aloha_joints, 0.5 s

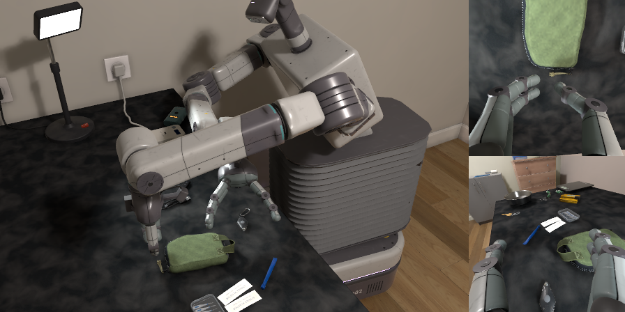R joints 105 -18 -75 69 -120 34 -78, 542 461 75, 21 91 -36, 97 -24 -3, 126, tips 0 -75 146, 12 74 147, -12 74 147. L joints -13 137 21 66 -46 79 83, 741 457 57, -1 0 -100, 7 100 0, 22, tips 0 21 146, 12 -19 147, -12 -19 147. Torso joints 16. Camera 787 1169 765, -25 -78 -57, -95 31 0
[-0.219, 2.395, 0.359, 1.148, -0.804, 1.384, 1.454, 0.18, 0.000, 0.021, 0.146, 0.012, -0.019, 0.147, -0.012, -0.019, 0.147, 1.828, -0.316, -1.306, 1.202, -2.099, 0.594, -1.365, 1.00, 0.000, -0.075, 0.146, 0.012, 0.074, 0.147, -0.012, 0.074, 0.147, 0.016]

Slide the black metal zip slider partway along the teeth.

[-0.219, 2.395, 0.359, 1.149, -0.805, 1.384, 1.453, 0.18, 0.000, 0.020, 0.146, 0.012, -0.019, 0.147, -0.012, -0.019, 0.147, 1.790, -0.340, -1.336, 1.161, -2.135, 0.546, -1.361, 1.00, 0.000, -0.075, 0.146, 0.012, 0.074, 0.147, -0.012, 0.074, 0.147, 0.016]
